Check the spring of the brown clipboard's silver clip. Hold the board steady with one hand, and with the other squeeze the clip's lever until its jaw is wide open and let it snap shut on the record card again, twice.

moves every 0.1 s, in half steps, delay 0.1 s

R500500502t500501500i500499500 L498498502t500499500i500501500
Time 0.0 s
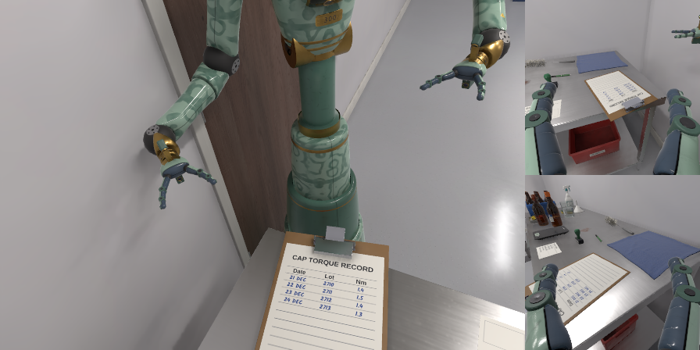C544 R449604356548507413412499452083t500451596i500549597e461586445 L574592391431507428429510570084t500550596i500451597e614559476

R510506501504498503500t500505500i500495500 L484506496504498499500t500490500i500512500
R526518500511496508500 L462518484511494494500t500488500i500512500
R544530500518492515500t500505500i500496500 L437532473518490488500t500489500i500511500
R559542498523490520500t500505501i500492502 L418544464524488485500t500492499i500510499
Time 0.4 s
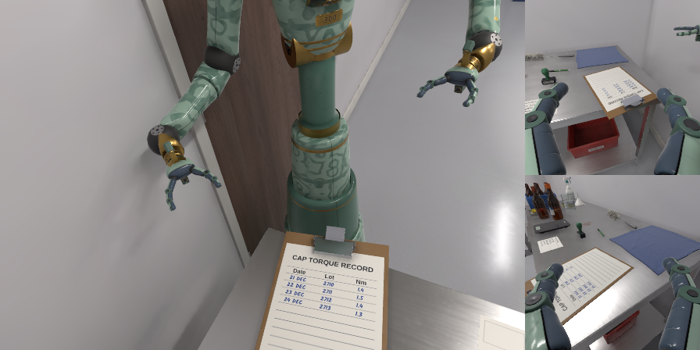C544 R455608356550516415414498449077t500456597i500544597e462585446 L567596387434516427427508568065t500538597i500462597e613561472

R565550499527488520500t500515502i500477502 L409552461528486486500t500494500i500511500
R565552499529488520500t500503501i500493501 L407554458529486484500t500495500i500511500
R563554497527488522500t500510501i500483500 L409556461529486484500t500495500i500512500
R563556497527488522500t500492498i500513497 L412560463531486484500t500494500i500512500
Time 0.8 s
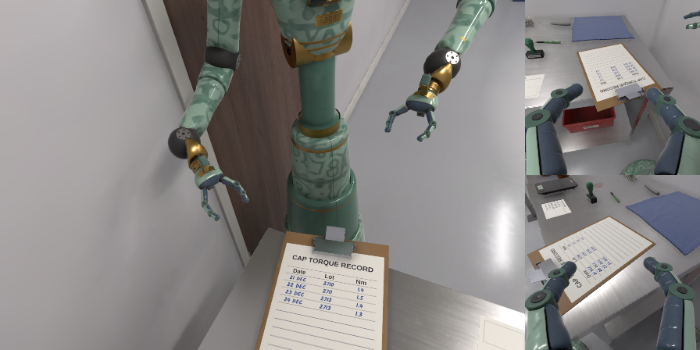C544 R469620355552541425419496441055t500464598i500530599e462585446 L548608378444538426421503561046t500531597i500475597e609568454

R561558499527488520500i500513498 L414566463531486484500t500493500i500512500
R557560500529488520500 L416568464531486484500t500492500i500510500e431530407
R553564500529488522500 L418572466529486484500t500489500i500506500e417528415
R551566499527488522500 L422576466529486484500t500488500i500504500
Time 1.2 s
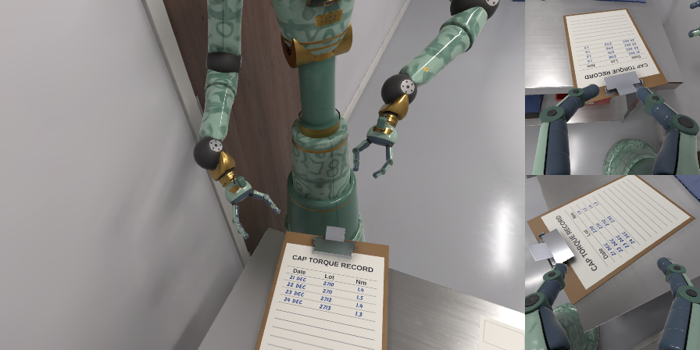C544 R481634355550563441426497433074t500457596i500542597e464587440 L530623370458559431415500553024t500522597i500487597e595575435

R544564500525488520500 L431576472527488484500t500496499i500506498
R536560501524490518500 L445570478524488485500t500488495i500520490
R526548500518492515500 L460556484520490491500t500495498i500507497
R516532500513494510500 L475540492513494494500t500487496i500514493
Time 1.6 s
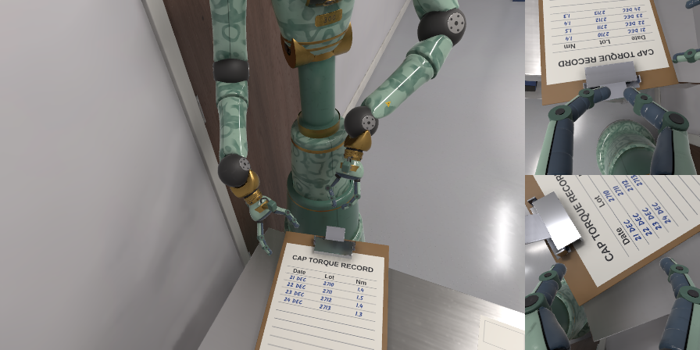C544 R489647354545578457431499428074t500457596i500543597e469588431 L518639364470574440411500545000t500510594i500500592e575578425

R510516503507496505500 L488524496507496497500t500502501i500494503
L498510502502498498500t500503503i500489505
R502500502 L502500502
hold
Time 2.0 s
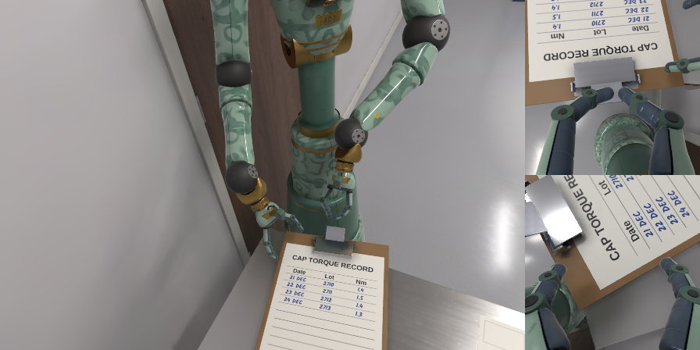C544 R490649355544581460432500426074t500457596i500543597e470588429 L517642364472577442410500544009t500511596i500492596e571579424

hold
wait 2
R501498504 L501498504
hold
L501498504
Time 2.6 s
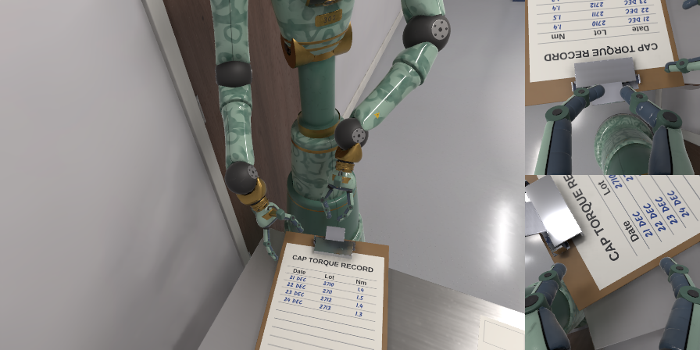C544 R490649355544581460432500426074t500457596i500543597e470588429 L517642364472577442410500544012t500511597i500489597e571579424

hold
hold
R502518502 L502514502
R502536500 L502528500
R502538498 L502530500
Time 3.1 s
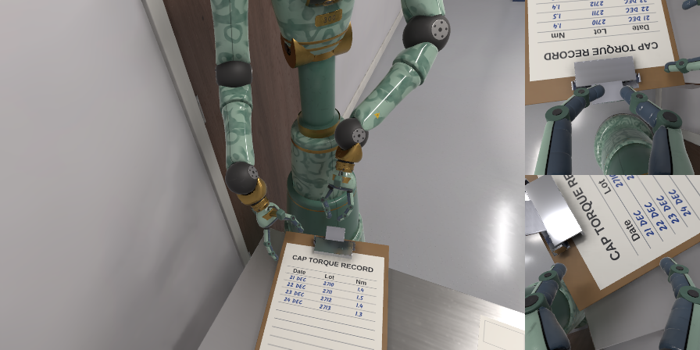C544 R490652355544581460432500427075t500457596i500543597e470588427 L517644364472577442410500544012t500511597i500489597e569579424

R502530500 L502524500e483500493
R502522502 L502518502
R499516504 L501514504
hold
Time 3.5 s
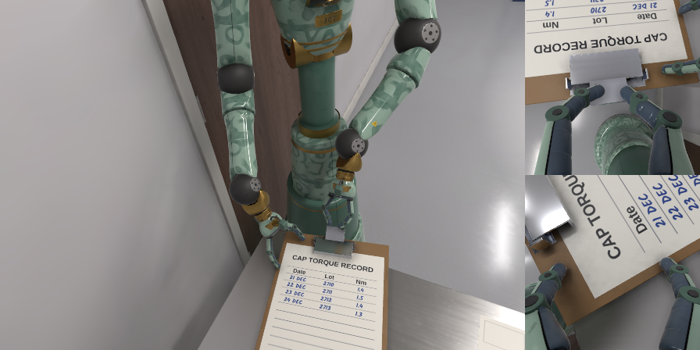C544 R491658354544580460432500426075t500457596i500543597e471588424 L517649363472577442410500544012t500511597i500489597e566580424

hold
R499506504502500502500
hold
R499508504502500500500
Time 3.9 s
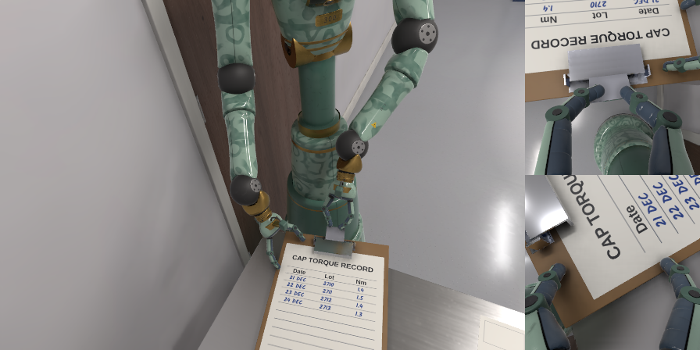C544 R490658354543581459432499427075t500456596i500542597e471588424 L517650364472577442410500544012t500511597i500489597e566580424

hold
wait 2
Ri500501500
Rt500501501 L498500500
hold
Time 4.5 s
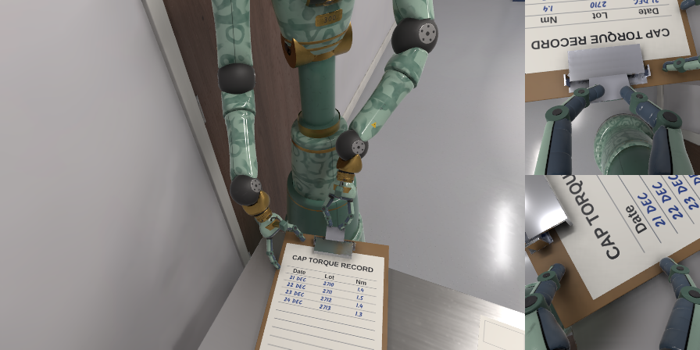C544 R490658354543580459432499427075t500456596i500542597e471588424 L517650364472577442410500544012t500511597i500489597e565580424

L498500500
hold
hold
Rt500502501
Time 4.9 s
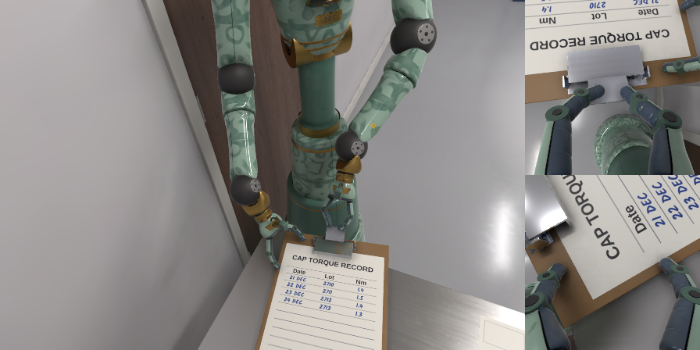C544 R490658354543580460432500427075t500456596i500542597e471588424 L517650363472577442410500544012t500511597i500489597e565580424

L500504502
L500514500502500500500
L500520502
Ri500502499 L500522502
Rt500503500 L501522504t500501500
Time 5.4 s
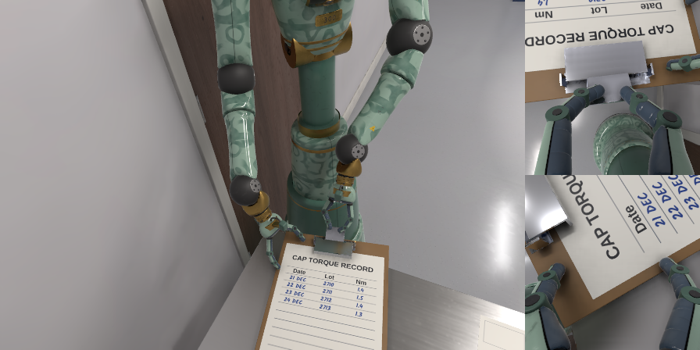C544 R490658354544580460432500426075t500456597i500542597e471588423 L517653363471577443410499544011t500510596i500489597e561580424

L503520507500500498500
Ri500502500 L503518505t500503501
L503518505
R499506504 L503516505t500503502
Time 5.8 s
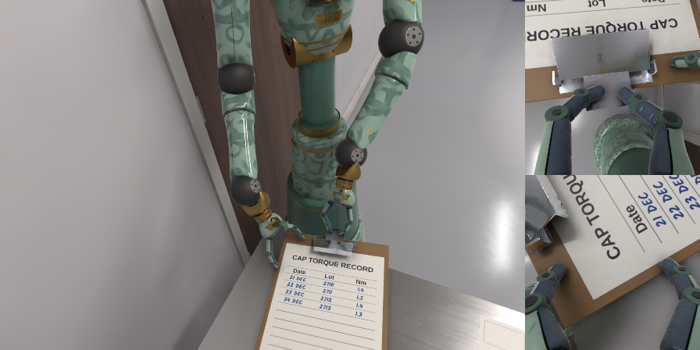C544 R491658354544580460432500427076t500457596i500543596e471588423 L517655363471576442410500544010t500510595i500489596e558580424

Lt500500501i500503500
Rt500502501i500500501 Lt500495499i500510497
Lt500490496i500517492
L505516505t500489495i500519491
